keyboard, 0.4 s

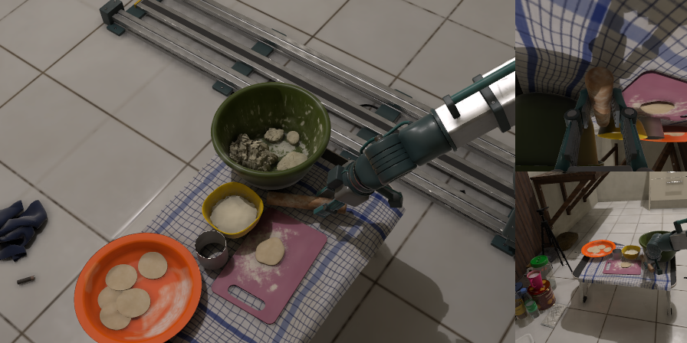R 70 1127 690, -48 87 15, -18 7 -98, 26. Camera 1448, -5 82 56, 100 6 0

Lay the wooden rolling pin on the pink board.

> r14 s19 k2 e7 l2 x26
